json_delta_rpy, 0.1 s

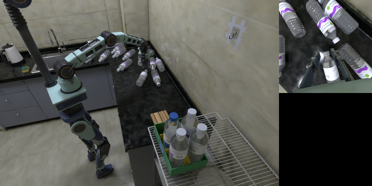R 756 121 96, 20 17 -96, 58 -81 -2, 45. Base. Camera -54 -1030 941, 40 65 -65, 82 -57 -6

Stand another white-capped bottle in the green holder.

{"arm": {"position": {"x": -0.7, "y": 0.0, "z": -11.3}, "rotation": {"roll": 0.0, "pitch": 0.0, "yaw": 0.2}}}
